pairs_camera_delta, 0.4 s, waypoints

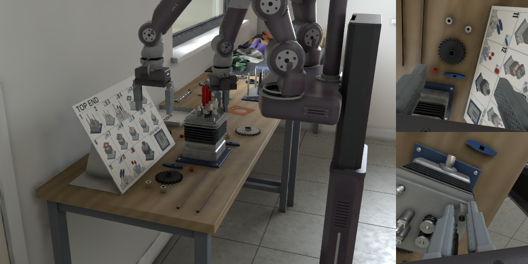R 83 -83 1651, 0 93 36, 98 -8 20, 16. L -132 -73 1405, 1 93 36, -94 -12 32, 90. Base. Camera 694, 0 -93 -36

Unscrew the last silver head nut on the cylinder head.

R: position x=-1 y=+0 z=+2 rotation rx=+0.2 ry=-49.2 rz=-19.0 grip=-3 | L: position x=+0 y=+0 z=+0 | base forward=+0 left=+0 turn_left=+0.0
